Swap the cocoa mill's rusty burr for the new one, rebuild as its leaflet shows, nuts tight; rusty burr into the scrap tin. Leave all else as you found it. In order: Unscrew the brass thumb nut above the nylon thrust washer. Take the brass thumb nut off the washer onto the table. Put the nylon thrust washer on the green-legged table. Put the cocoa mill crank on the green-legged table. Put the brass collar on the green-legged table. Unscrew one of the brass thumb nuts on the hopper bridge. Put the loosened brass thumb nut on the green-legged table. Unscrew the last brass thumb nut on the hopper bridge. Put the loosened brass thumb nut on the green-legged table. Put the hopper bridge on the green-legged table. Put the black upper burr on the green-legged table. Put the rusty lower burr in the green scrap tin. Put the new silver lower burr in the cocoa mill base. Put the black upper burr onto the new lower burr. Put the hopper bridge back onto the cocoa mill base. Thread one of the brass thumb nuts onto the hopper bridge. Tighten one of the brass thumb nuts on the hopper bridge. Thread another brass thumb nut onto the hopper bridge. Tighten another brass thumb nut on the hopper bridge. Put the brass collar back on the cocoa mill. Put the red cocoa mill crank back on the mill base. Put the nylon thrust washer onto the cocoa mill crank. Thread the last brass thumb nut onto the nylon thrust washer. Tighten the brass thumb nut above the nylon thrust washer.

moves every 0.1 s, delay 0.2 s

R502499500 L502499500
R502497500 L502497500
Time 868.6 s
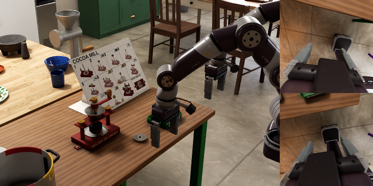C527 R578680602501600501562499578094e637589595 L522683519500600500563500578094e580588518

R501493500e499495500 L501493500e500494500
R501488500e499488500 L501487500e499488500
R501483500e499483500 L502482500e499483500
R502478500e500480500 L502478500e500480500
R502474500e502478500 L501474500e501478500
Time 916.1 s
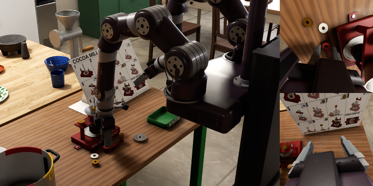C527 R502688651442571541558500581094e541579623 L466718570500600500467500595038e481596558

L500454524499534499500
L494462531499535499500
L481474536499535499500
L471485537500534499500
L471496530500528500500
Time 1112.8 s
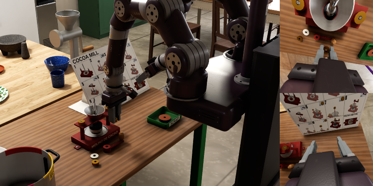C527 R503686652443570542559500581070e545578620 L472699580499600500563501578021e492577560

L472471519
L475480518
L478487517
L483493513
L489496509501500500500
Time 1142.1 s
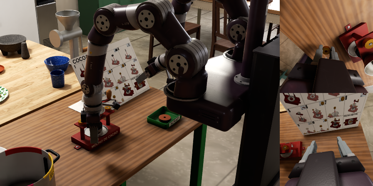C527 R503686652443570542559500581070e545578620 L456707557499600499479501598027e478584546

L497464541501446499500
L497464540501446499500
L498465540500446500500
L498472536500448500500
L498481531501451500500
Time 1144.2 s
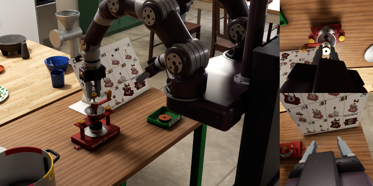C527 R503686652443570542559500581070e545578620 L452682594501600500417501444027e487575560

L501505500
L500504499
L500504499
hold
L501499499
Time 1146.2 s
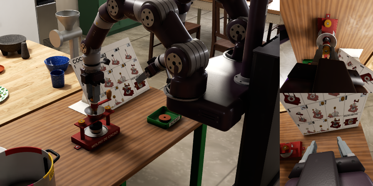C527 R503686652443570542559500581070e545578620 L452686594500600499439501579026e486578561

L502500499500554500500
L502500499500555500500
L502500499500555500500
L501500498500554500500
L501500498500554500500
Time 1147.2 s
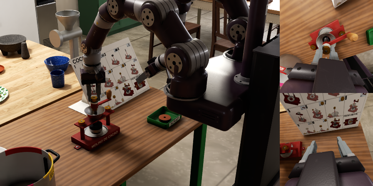C527 R503686652443570542559500581070e545578620 L452686595500600500599500513026e486577561

L500500498500554501500
L500500498500554501500
L500500498500555501500
L500500498500555501500
L500500498500554500500
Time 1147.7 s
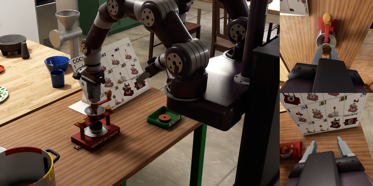C527 R503686652443570542559500581070e545578620 L452686595500600501561501421026e486577561

L500500498500554500500
L500500499500554501500
L500500499500550501500
L500500499500531500500
L500500499500511500500
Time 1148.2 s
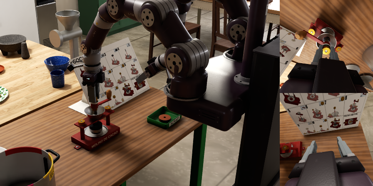C527 R503686652443570542559500581070e545578620 L452686594500600500463500407026e486577561

hold
hold
L501499499500500500500
hold
hold
hold
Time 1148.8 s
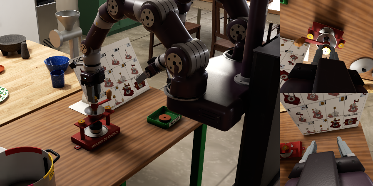C527 R503686652443570542559500581070e545578620 L452686594501600500446500416026e486577561

L500499499501474500510
L500500500501449500500
L500500500500442500500
L500499499500442500500
L500498499500442500500
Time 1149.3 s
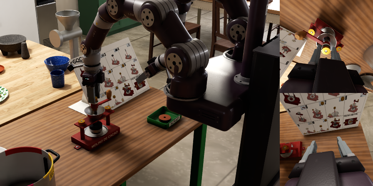C527 R503686652443570542559500581070e545578620 L452686594501600501481501402036e486577560

L500498499500441500500
L501499499500442500500
L501499499500442500500
L501499500500442500500
L501499500500442500500
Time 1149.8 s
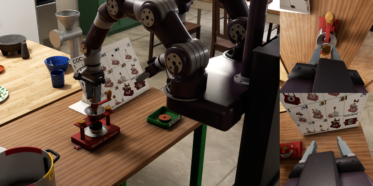C527 R503686652443570542559500581070e545578620 L452686594500600501580501440036e486577560

L501499499500442499500
L501499499500442499500
L501499499500442500500
L501499499500442500500
L501499499500442500500
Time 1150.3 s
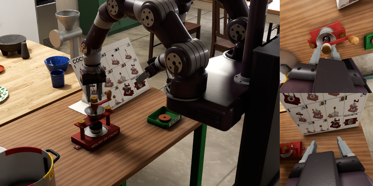C527 R503686652443570542559500581070e545578620 L452686594500600500589500547036e486577561

L500499499500442500500
L500499499500442500500
L501499499500442500500
L502499499500442500500
L501499499500442500500
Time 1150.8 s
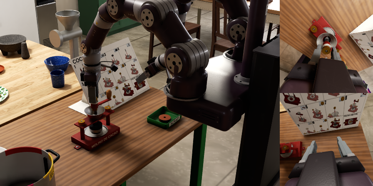C527 R503686652443570542559500581070e545578620 L452686594500600499497501600036e486577561

L501499499500442500500
L501500499500442501500
L501500499500442501500
L501499499500442500500
L501499499501442500500
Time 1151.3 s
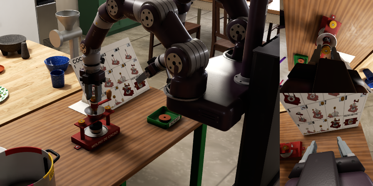C527 R503686652443570542559500581070e545578620 L452686594501600499409501541036e486578561

L501499500500446500500
L501499500500467500500
L501499499500493500479
L501499499500524500500
L501499499500547501500
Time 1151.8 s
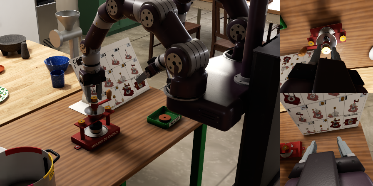C527 R503686652443570542559500581070e545578620 L452686594501600500414501448036e486578561

L501499499500557501500
L501499499500559500500
L501499499500559500500
L501499499500558500500
L501499499500558500500
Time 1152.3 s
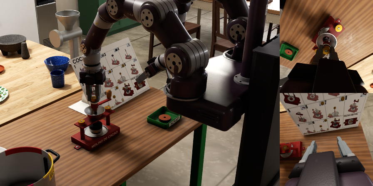C527 R503686652443570542559500581070e545578620 L452686594501600499404501527025e486577561

L501499499500558500500
L501499499500558500500
L501499499500558500500
L501499499500558500500
L501499499500558500500
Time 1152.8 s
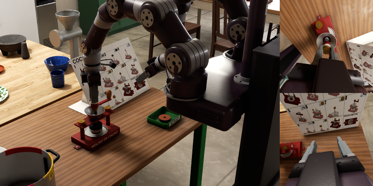C527 R503686652443570542559500581070e545578620 L452686594500600499482501598025e486577561

L501499499500558500500
L501499499500558500500
L501499499500558500500
L501499499500558500500
L501499499500558500500
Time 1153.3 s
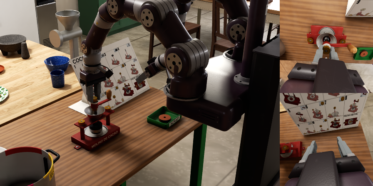C527 R503686652443570542559500581070e545578620 L452686594499600500581501559025e486577561

L501499499500558500500
L500499499500558500500
L500499499500558500500
L500499499500558500500
L500499499500558500500
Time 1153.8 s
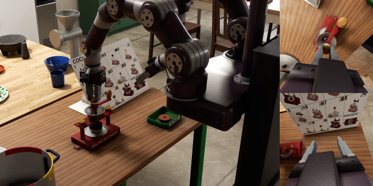C527 R503686652443570542559500581070e545578620 L452686595500600501588500453025e486577561

L500499499500558500500
L500499499500558500500
L500499499500558500500
L500499499501554500500
L500499499501533500500
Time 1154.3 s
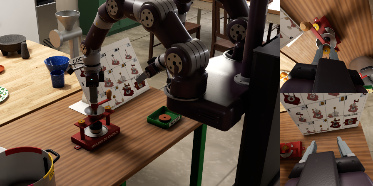C527 R503686652443570542559500581070e545578620 L452686594501600500496500400025e486577561

L500499499501512500500
hold
hold
L500499499501475500511
L500499499500450500500
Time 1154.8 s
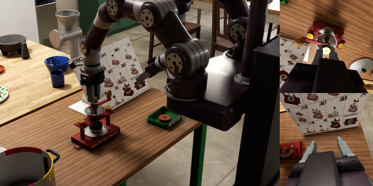C527 R503686652443570542559500581070e545578620 L452686594501600500446500416025e486578561

L501499499500442500500
L501499499500441500500
L501499499500442500500
L501499499500442500500
L501499499500442500500
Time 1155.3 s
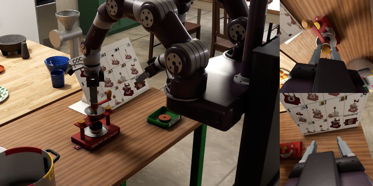C527 R503686652443570542559500581070e545578620 L452686594500600501526500403036e486577561

L501499499500442500500
L501499499500442500500
L501499500500442500500
L501499500500442500500
L501500499500442500500
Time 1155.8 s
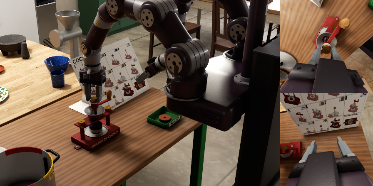C527 R503686652443570542559500581070e545578620 L452686594499600501598501481036e486577561

L501500499500442500500
L501499499500442500500
L501499499500442500500
L501499499500442500500
L501499499501442500500
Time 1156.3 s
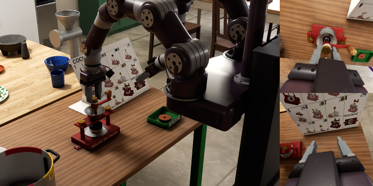C527 R503686652443570542559500581070e545578620 L452686594499600499560501580036e486577561

L501499499501442500500
L501499499500442500500
L501499499500442500500
L501499500500442500500
L501499499500442500500
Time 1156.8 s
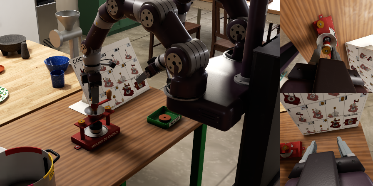C527 R503686652443570542559500581070e545578620 L452686594500600499454501589036e486578561

L501499499500442500500
L501499499500442500500
L501499500500442501500
L500499500500446501500
L501499499500467500500
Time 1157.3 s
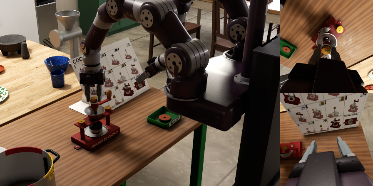C527 R503686652443570542559500581070e545578620 L452686594501600499400501497036e486578561

L501499499500493500479
L501499499500524500500
L501499499501548500500
L500499499501556500500
L501499499500558500500
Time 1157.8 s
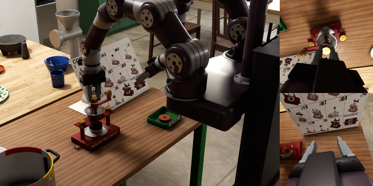C527 R503686652443570542559500581070e545578620 L452686594501600499407501462026e486578561

L501499499500559501500
L501499499500558500500
L501499499500558500500
L501499499500558500500
L501499499500558500500
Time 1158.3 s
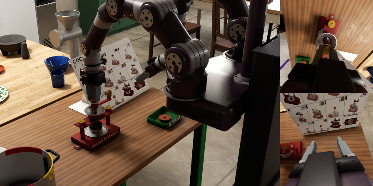C527 R503686652443570542559500581070e545578620 L452686594500600499425501566025e486577561

L501499499500558500500
L501499499500558500500
L501499499500558500500
L501499499500559500500
L501499499500558500500
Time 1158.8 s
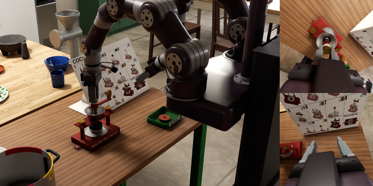C527 R503686652443570542559500581070e545578620 L452686594499600499526501596025e486577561

L501499499500558500500
L501499499500558500500
L501499498500558500500
L501499498500558500500
L500499499500558500500
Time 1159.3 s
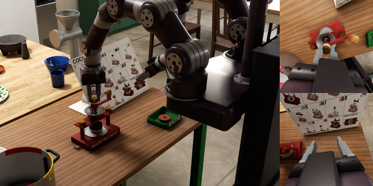C527 R503686652443570542559500581070e545578620 L452686595499600500598501518025e486577561

L500499499500558500500
L500499499500558500500
L500499499500558500500
L500499499500558500500
L500499499500558500500
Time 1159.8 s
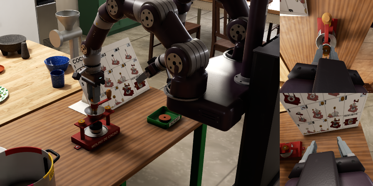C527 R503686652443570542559500581070e545578620 L452686595500600501559500419025e486577561

L500499499500558500500
L500499499500554500500
L500499499501534500500
hold
hold
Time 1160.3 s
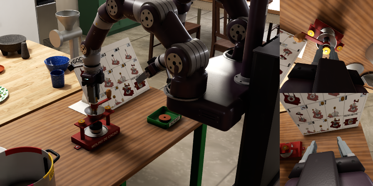C527 R503686652443570542559500581070e545578620 L452686594501600500455500411025e486578561

hold
L500499499500477500511
L500499499500454500500
L501499499501446500500
L501499499501445500500
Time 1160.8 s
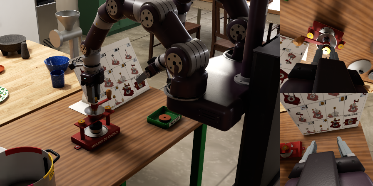C527 R503686652443570542559500581070e545578620 L452686594501600500459500409036e486578561

L501499499500445500500
L501499499499446500500
L501499500500446500500
L501499500500446500500
L501499499500446500500
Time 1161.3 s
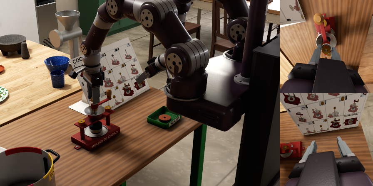C527 R503686652443570542559500581070e545578620 L452686594500600501559500419036e486577561

L501499499500446500500
L501500499500446500500
L501499499500446500500
L501499499500446500500
L501499499500445500500
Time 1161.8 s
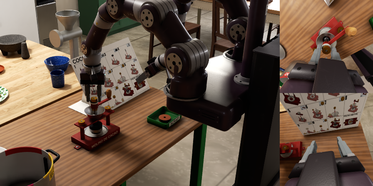C527 R503686652443570542559500581070e545578620 L452686594499600500599501510036e486577561

L501499499500445500500
L501499499501446500500
L501499499501446500500
L501499499500450500500
L501499499500469500500
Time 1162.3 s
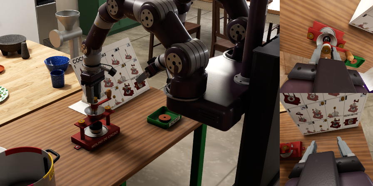C527 R503686652443570542559500581070e545578620 L452686594499600500541501591036e486577561

L501499499500492500479
L500499499500516500500
L500499499500534500500
L500499499500540500500
L500499499500541500500
